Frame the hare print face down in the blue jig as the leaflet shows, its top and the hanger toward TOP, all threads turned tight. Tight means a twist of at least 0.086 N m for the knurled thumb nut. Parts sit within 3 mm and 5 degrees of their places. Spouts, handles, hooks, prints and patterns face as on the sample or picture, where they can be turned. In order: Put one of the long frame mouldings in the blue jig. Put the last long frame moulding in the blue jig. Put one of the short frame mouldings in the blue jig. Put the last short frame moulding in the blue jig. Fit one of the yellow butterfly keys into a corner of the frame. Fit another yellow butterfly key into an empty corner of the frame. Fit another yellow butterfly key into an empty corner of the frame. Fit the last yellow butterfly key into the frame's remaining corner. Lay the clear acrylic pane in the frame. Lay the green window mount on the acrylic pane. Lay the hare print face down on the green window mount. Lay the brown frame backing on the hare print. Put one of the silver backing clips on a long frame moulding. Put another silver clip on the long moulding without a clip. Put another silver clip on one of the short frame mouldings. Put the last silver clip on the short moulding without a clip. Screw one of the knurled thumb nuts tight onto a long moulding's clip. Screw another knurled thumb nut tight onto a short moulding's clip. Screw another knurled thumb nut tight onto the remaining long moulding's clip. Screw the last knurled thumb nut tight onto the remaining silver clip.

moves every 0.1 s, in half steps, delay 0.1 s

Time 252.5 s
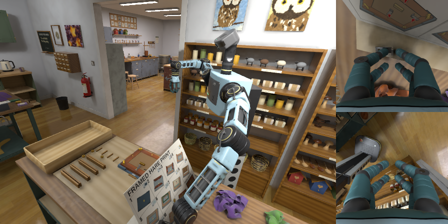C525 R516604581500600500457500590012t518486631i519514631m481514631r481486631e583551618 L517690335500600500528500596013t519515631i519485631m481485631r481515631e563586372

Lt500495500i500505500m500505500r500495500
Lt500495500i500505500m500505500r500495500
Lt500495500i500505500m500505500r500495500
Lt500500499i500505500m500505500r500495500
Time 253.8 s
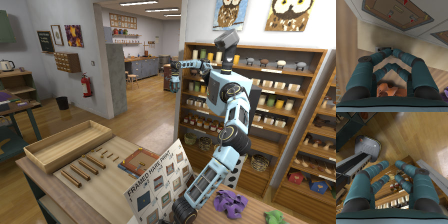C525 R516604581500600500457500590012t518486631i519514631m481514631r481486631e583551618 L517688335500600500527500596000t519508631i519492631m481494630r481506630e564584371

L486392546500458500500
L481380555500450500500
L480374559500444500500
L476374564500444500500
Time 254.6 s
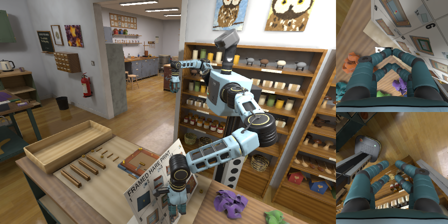C525 R516604581500600500457500590012t518486631i519514631m481514631r481486631e583551618 L510652352500600500476500597000t519508631i519492631m481494630r481506630e580568364

L471386581502442500500
L467390585502442498500
L464394592502444498500
L463400598502444498500
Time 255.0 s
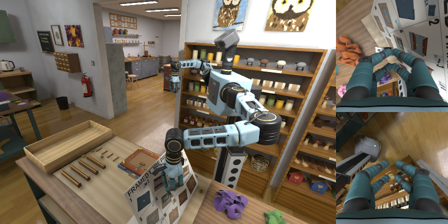C525 R516604581500600500457500590012t518486631i519514631m481514631r481486631e583551618 L506633364499600500447500585000t519508631i519492631m481494630r481506630e582565364

L462410604500444500500
Re500502500 L458418611500444500500e439482510
L457430617500444500500
L456444621502444500500
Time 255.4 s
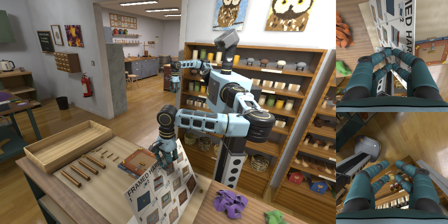C525 R516604581500600500457500590012t518486631i519514631m481514631r481486631e583551618 L499618381500600499423500564000t519508631i519492631m481494630r481506630e574564365

L454462625502442500500
L451480628502442500500
L451502628502442500500
L453522628500444500500
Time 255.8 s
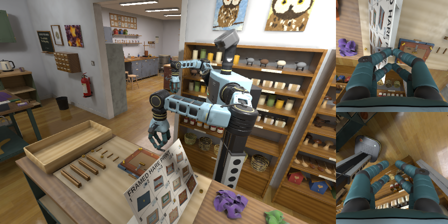C525 R516604581500600500457500590012t518486631i519514631m481514631r481486631e583551618 L491611401500600500407500536000t519508631i519492631m481494630r481506630e561561369

L454542623500444500500
L458558619500444500500e417506558
L458574611502444502500
L462584604502444502500
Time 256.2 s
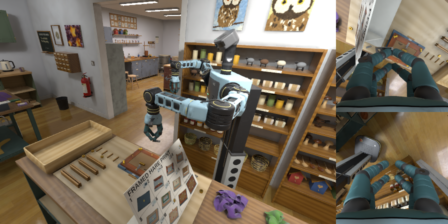C525 R516604581500600500457500590012t518486631i519514631m481514631r481486631e583551618 L483616421501600499400501505000t519508631i519492631m481494630r481506630e546561378

L465594596502444502500
L468600589500442502500
L469608583500442502500
L470612579501444504500
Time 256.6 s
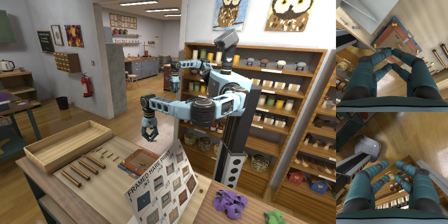C525 R516604581500600500457500590012t518486631i519514631m481514631r481486631e583551618 L477628436501600500403501477000t519508631i519492631m481494630r481506630e534566389

L473618572501444504500
L475620568501444504500
L476622564500444502500
L478622560500444502500
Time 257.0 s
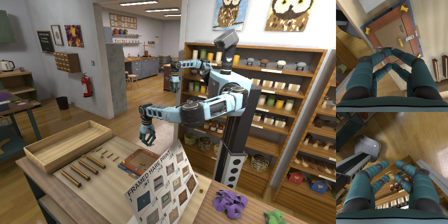C525 R516604581500600500457500590012t518486631i519514631m481514631r481486631e583551618 L472649451501600500417500444000t519508631i519492631m481494630r481506630e527575401

L481618553500446502500
L484608547500452502500
L488588534501462504500
R504498497 L491564523501472504500
